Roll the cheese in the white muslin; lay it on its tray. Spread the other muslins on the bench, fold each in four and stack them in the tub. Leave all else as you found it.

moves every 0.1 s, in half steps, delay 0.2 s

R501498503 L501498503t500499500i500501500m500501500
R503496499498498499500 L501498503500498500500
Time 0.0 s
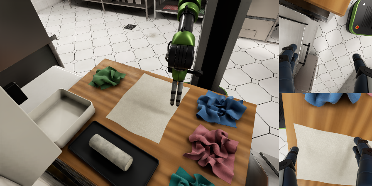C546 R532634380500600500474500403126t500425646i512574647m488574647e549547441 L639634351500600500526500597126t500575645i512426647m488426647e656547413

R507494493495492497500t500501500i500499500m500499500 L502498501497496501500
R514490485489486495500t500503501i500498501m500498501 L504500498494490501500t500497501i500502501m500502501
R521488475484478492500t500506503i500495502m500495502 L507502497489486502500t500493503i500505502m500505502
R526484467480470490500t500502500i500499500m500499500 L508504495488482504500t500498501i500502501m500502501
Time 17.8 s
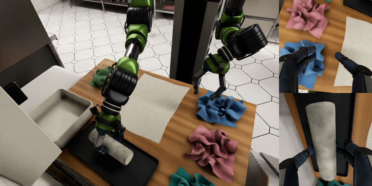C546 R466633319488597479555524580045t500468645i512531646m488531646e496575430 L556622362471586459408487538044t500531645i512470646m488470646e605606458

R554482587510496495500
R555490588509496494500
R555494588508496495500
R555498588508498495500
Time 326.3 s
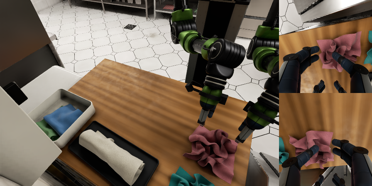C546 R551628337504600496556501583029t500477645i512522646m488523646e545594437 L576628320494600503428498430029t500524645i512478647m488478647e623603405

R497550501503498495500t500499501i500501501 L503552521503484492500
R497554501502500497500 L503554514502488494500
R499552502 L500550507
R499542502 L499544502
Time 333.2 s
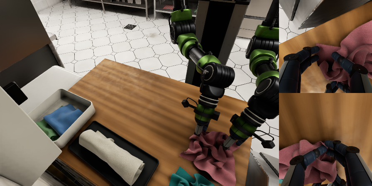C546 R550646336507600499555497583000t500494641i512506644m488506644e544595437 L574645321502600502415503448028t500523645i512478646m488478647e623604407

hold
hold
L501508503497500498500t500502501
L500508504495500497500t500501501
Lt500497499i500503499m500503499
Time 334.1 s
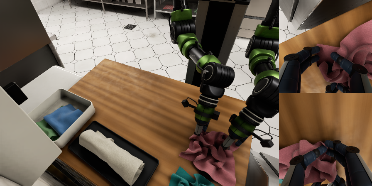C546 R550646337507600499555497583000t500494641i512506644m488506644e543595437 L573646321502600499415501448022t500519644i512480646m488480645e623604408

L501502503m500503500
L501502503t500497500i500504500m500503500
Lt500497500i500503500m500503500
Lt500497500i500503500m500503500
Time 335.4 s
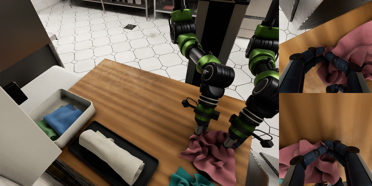C546 R550646337507600499555497583000t500494641i512506644m488506644e543595437 L574646321503600499415502448003t500509643i512489645m488490645e623604408

Li500498501
Lt500502501i500500501m500499501
Li500501500m500500501
Lt500499500i500502499m500501500
Lt500494498i500506498m500505499
Lt500489495i500509496m500509496
Lm500508497
Lt500488494i500510496m500509496
Lt500481490i500516493m500515494
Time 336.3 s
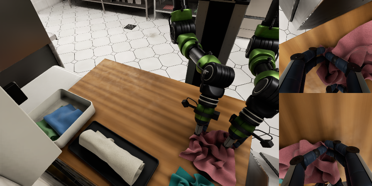C546 R550646337507600499555497583000t500494641i512506644m488506644e544595437 L574646321503600499415502448000t500508643i512491645m488492644e623604408

L501502503t500481489i500517492m500515493
Lm500515493
Lt500482490
Li500515493
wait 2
R497490505497500501500 L501490503499500502500m500516493
R494478506496500502500 L501478503500500504500
R487458509492500505500 L503458502497500508500
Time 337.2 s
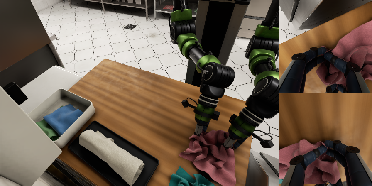C546 R550646337507600499555497583000t500494641i512506644m488506644e543595437 L574646321503600499415502448000t500505642i512494644m488493644e623604408

R482442510490500505500 L503440502496500509500
R476428511488500507500 L503428502495500511500
R471422512488500507500 L499420502494500510500
R464420512491502506500 L496418500493498507500
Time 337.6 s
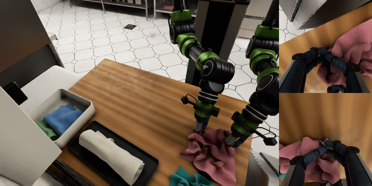C546 R549641337505600496555500583000t500494641i512506644m488506644e543596439 L574642321500600498415499448000t500505642i512494644m488494644e624604408

R460422510491502506500 L491420496493498507500
R456422510491502506500 L488422492493496507500
R454424509491500506500 L485424490493496507500
R452424507491500506500 L482424491491494506500
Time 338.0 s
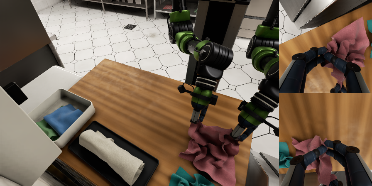C546 R544629338502600490556507583000t500494641i512506644m488506644e542597441 L574629320495600495415493447000t500505642i512494644m488494644e624604407

R451424506491500506500 L482424491491494506500
R451424506491500506500 L481422493491494506500
R451424506491500506500 L481424493491494506500
R453422506491500506500 L479422491490496508500
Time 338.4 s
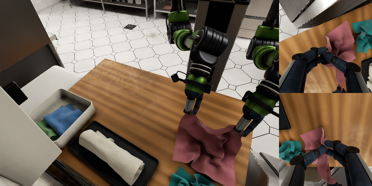C546 R536618339499599485555513582000t500494641i512506644m488506644e540597442 L571618318491599490417487445000t500505642i512494644m488494644e622603404

R453422506490502508500 L478422493490496508500
R453422506490502508500 L475424494491496506500
R452424505490502508500 L473422494491496506500
R452424505491500506500 L469424497491494506500
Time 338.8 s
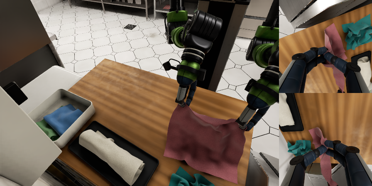C546 R529606339495598480555519581000t500494641i512506644m488506644e538597440 L568606316488598485419481444000t500505642i512494644m488494644e620602400

R453424503491500506500 L467422496490494508500
R453424503491500506500 L466424497490494508500
R453424503490500508500 L464424496490496508500
R454426501490500508500 L465426499491496506500
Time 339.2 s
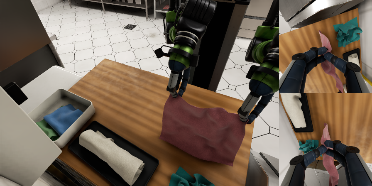C546 R521594339492597476555525580000t500494641i512506644m488506644e536595437 L563594315485597480422476443000t500505642i512494644m488494644e616599396

R457432501491502506500 L465432499491496506500i500515492
R466444502494502506500 L471444501492496505500
R473456502495500504500 L478456500
R484472502 L486472500496498502500
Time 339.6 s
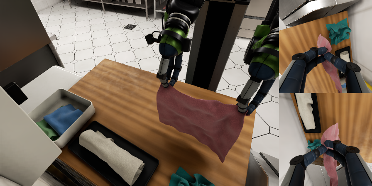C546 R514583339488595471554531578000t500494641i512506644m488506644e534593433 L558582314482595475424470442000t500505642i512494644m488494644e611596391

hold
R496494502499500502500
L501496503
hold
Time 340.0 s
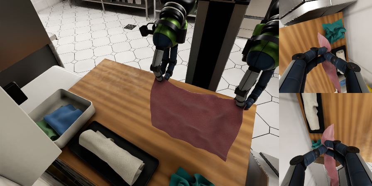C546 R510577339487594469553533578000t500494641i512506644m488506644e532591431 L555577313481594472425468442000t500505642i512494644m488494644e609594389

R501498503
hold
hold
hold
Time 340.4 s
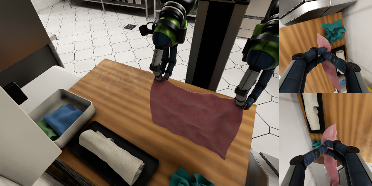C546 R510577339486594469553534578000t500494641i512506644m488506644e532591431 L555577313481594472425467442000t500505642i512494644m488494644e609594389

hold
hold
hold
hold
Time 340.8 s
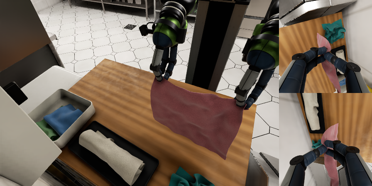C546 R510577339486594469553534578000t500494641i512506644m488506644e533591431 L555577313481594472425467442000t500505642i512494644m488494644e609594389

hold
hold
hold
hold
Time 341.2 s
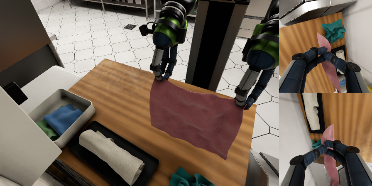C546 R510577339486594469553534578000t500494641i512506644m488506644e533591431 L555577313481594472425467442000t500505642i512494644m488494644e609594389

hold
hold
hold
hold
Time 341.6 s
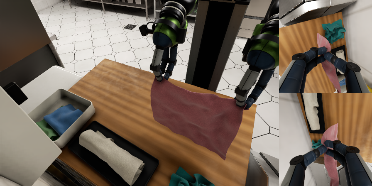C546 R510577339486594469553534578000t500494641i512506644m488506644e533591431 L555577313481594472425467442000t500505642i512494644m488494644e609594389

hold
hold
hold
hold
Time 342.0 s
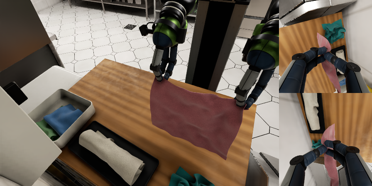C546 R510577339486594469553534578000t500494641i512506644m488506644e533591431 L555577313481594472425467442000t500505642i512494644m488494644e609594389

hold
hold
hold
hold
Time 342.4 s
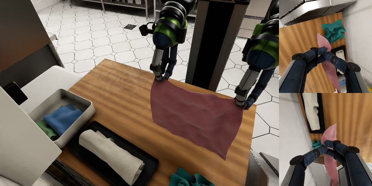C546 R510577339486594469553534578000t500494641i512506644m488506644e533591431 L555577313481594472425467442000t500505642i512494644m488494644e609594389

hold
hold
hold
hold
